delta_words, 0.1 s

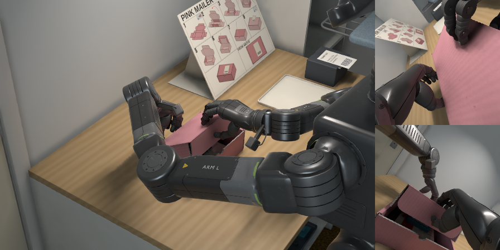R 72 911 1219, -47 80 36, -64 -59 48, 31, tips 16 31 122, 21 76 125, 4 78 124, -13 80 122, -27 82 109. L -49 982 1285, 0 100 0, -52 0 -85, 52, tips 14 -14 124, 21 -80 125, 4 -81 125, -12 -81 122, -27 -83 109. Base. Camera 1044, 0 59 81, 100 0 0

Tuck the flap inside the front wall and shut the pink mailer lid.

R left 3 down 8 away 3 tipaway 1 tipleft 2 close 22t500505500i500486498m500492500r500492500l500492500 L down 1 ccw 1 open 1t501500500i500500500m500500500r500500500 B500500500
